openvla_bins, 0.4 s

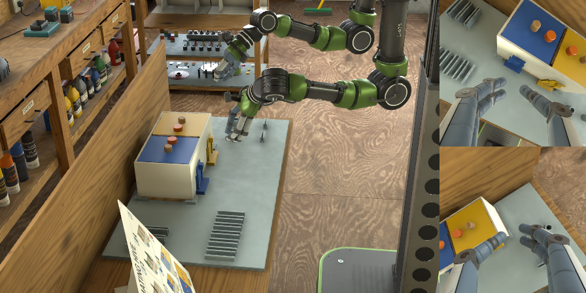R 2 -232 2102, -44 67 60, 57 -31 76, 21, tips 0 -19 145, 12 18 147, -12 19 147. L 32 -39 1855, -44 76 47, -24 -60 76, 21, tips 0 20 146, 12 -19 147, -12 -18 147. Base. Camera 1089, -4 -87 -49

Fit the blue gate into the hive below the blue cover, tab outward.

done
